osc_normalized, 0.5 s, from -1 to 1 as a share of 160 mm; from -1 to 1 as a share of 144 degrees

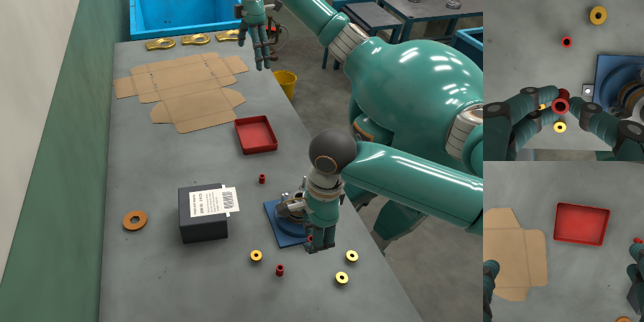R 400 -258 272, 0 0 -100, 0 100 0, 126, tips 0 -75 146, 12 74 147, -12 74 147. L 497 250 125, 1 0 -100, -18 -98 0, 7, tips 0 12 144, 12 -13 146, -12 -10 146. Base. Camera 772 549 715, -27 -66 -70, -92 40 -1

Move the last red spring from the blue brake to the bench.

[0.000, 0.000, 0.000, 0.000, 0.000, 0.000, -1.00, 0.000, 0.000, 0.000, 0.000, 0.000, 0.000, 0.000, 0.000, 0.000, 0.008, 0.111, -0.523, 0.000, 0.000, 0.000, 1.00, 0.000, 0.000, 0.000, 0.000, 0.000, 0.000, 0.000, 0.000, 0.000, 0.000, 0.000, 0.000]
